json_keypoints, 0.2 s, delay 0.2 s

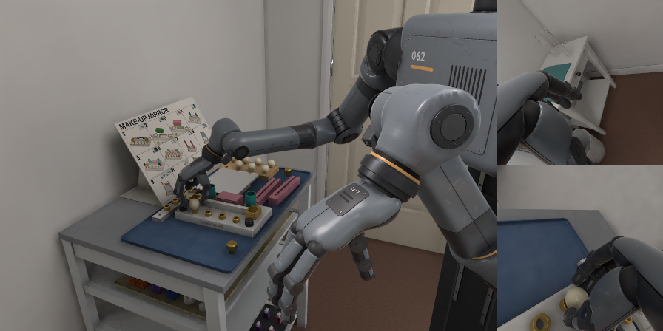R 536 -431 850, 1 0 -100, 98 -22 1, 31, tips 17 24 124, 26 71 125, 6 72 125, -13 42 57. L 453 203 1042, 0 0 -100, -100 0 0, 96, tips 17 13 122, 29 -106 123, 6 -107 125, -18 -107 121. Camera 627 522 1346, -24 -89 -38, -96 28 -4
{"right": {"points": [534.3, -430.7, 969.9, 510.8, -425.6, 849.6, 560.6, -436.6, 850.2], "thumb": [16.7, 24.1, 123.7], "index": [25.7, 71.1, 124.7], "middle": [5.6, 72.0, 124.6], "ring": [-13.5, 42.0, 57.3]}, "left": {"points": [452.9, 203.2, 1162.2, 394.8, 203.2, 1042.2, 510.8, 203.2, 1042.1], "thumb": [16.9, 12.7, 122.0], "index": [29.1, -106.0, 123.5], "middle": [5.6, -106.9, 124.6], "ring": [-18.0, -107.0, 121.0]}}

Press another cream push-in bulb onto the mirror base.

{"right": {"points": [515.6, -456.6, 997.0, 486.6, -450.3, 876.6, 547.2, -463.6, 877.3], "thumb": [16.7, 17.4, 123.5], "index": [25.8, 76.0, 124.7], "middle": [5.6, 75.9, 124.6], "ring": [-13.3, 40.2, 66.1]}, "left": {"points": [452.7, 203.2, 1162.3, 394.7, 203.2, 1042.3, 510.7, 203.3, 1042.3]}}
